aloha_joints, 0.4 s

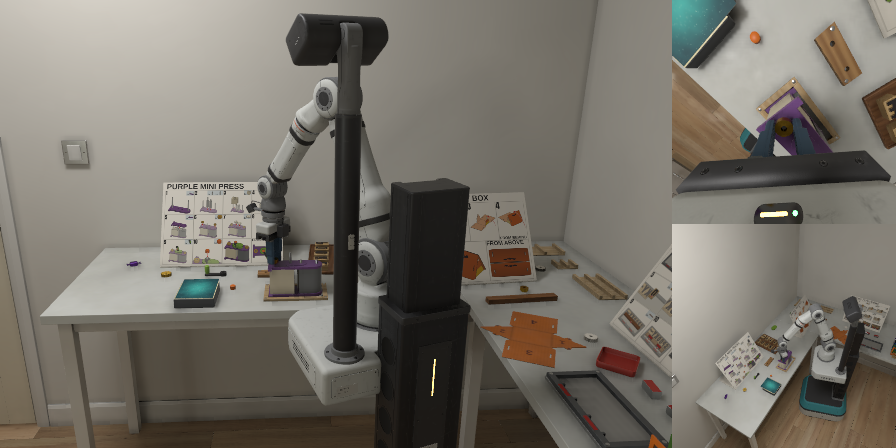R joints -24 17 125 0 38 166, 435 167 116, 0 0 -100, 62 -79 0, 25. Torso joints 443. Base. Camera -1053 567 711, 88 -36 -30, -37 -93 1
[-0.421, 0.290, 2.181, -0.003, 0.669, 2.901, 0.22, 0.443, 0.000, 0.000, 0.000]

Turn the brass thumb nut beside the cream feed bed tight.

[-0.421, 0.291, 2.181, -0.003, 0.668, 2.884, 0.36, 0.443, 0.000, 0.000, 0.000]
